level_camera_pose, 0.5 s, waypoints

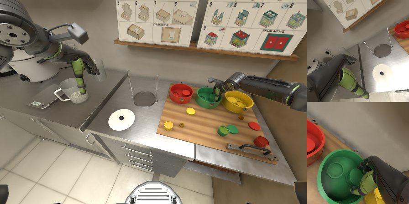R 404 488 520, 0 100 -1, 29 1 96, 39, tips 14 9 124, 15 82 125, 6 44 67, -10 41 59, -22 41 54. L -231 225 325, 0 100 0, 0 0 -100, 96, tips 15 12 123, 21 -106 124, 4 -106 125, -13 -107 122, -28 -104 102. Base. Head 0 46. Camera 542, 0 72 69, 100 0 0
R601622380500600499529501596039t500500500i500500500m500500500r500500500l500500500 L442556331500600500500500400096t500500500i500500500m500500500r500500500l500500500 B500500500 E500500

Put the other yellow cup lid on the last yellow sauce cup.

R600613379500600499532501595039t501501500i500502500m500500507r500500504l501498505
